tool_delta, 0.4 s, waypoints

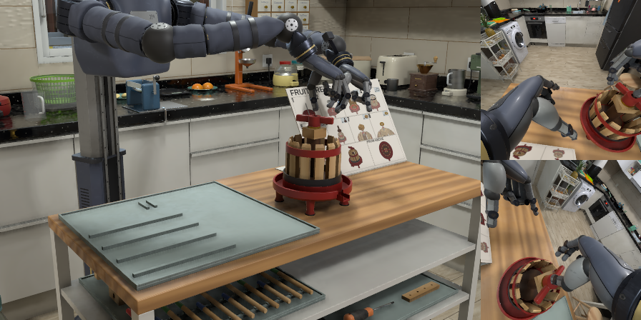R 222 240 1371, 0 100 0, 99 0 -15, 40, tips 15 18 124, 26 74 127, 5 73 126, -10 42 63, -22 40 56. L 308 262 1504, -29 82 -49, -86 0 51, 70, tips 15 12 123, 15 -103 125, 6 -44 74, -10 -40 66, -21 -39 59. Base. Camera 499, 0 27 96, 100 0 0

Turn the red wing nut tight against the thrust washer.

R495470504499500454512t500495501i499506499m501507499r500498503l501499503 L500500500500500500501t500500500i500497499m500500500r500500499l499500499 B500500500
